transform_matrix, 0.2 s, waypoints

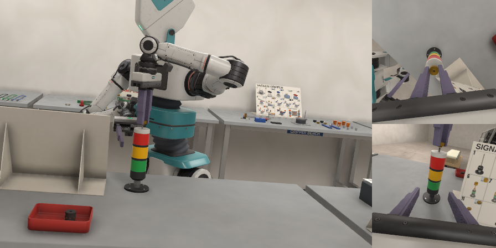R 343 152 136, 50 80 -34, 85 -53 0, 80. L 412 262 250, 0 0 -100, 96 29 0, 25. Base. Camera 1518 1425 514, -74 -65 -16, -67 74 11
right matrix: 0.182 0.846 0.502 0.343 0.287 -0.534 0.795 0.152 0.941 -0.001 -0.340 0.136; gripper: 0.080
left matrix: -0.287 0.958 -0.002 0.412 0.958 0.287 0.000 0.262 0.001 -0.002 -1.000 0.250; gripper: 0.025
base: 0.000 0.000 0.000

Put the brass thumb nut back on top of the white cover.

right matrix: 0.182 0.845 0.502 0.343 0.286 -0.534 0.796 0.152 0.941 -0.001 -0.339 0.136
left matrix: -0.286 0.958 -0.002 0.412 0.958 0.286 0.001 0.262 0.001 -0.002 -1.000 0.245; gripper: 0.001
